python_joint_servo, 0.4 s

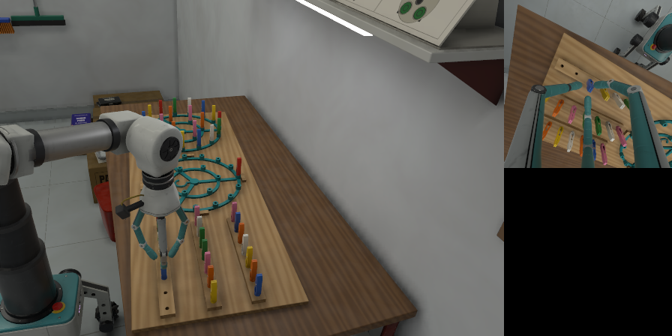R joints 63 78 -81 117 77 -77 -50, 448 -433 95, 0 0 -100, 0 100 0, 28, tips 0 -20 199, 18 10 199, -18 10 199. Torso joints 490. Base. Camera 436 -1111 769, 24 81 -54, 97 -24 7
arm.servo_j([1.101, 1.367, -1.410, 2.045, 1.342, -1.353, -0.876])
arm.gripper.move(0.028)
arm.move_thumb(0.000, -0.020, 0.199)
arm.move_index(0.018, 0.010, 0.199)
arm.move_middle(-0.018, 0.010, 0.199)
torso.move(0.490)
base.move(0.000, 0.000, 0.000)

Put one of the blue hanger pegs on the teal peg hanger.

arm.servo_j([1.072, 1.355, -1.425, 2.030, 1.314, -1.316, -0.871])
